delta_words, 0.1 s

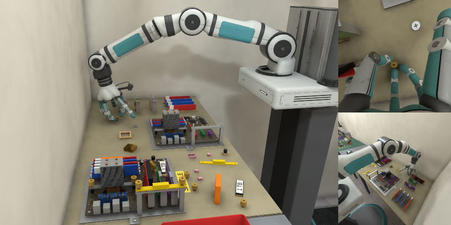R -224 507 1199, 24 97 2, -83 21 -52, 27, tips 0 -21 146, 112 -37 130, 13 18 147, -13 18 147, -110 -36 131. Base. Camera 1332, 0 38 93, 100 -1 0

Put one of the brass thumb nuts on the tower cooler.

R down 5 tipaway 0 close 1t500500499i500500500m500500499r500500500l497499497
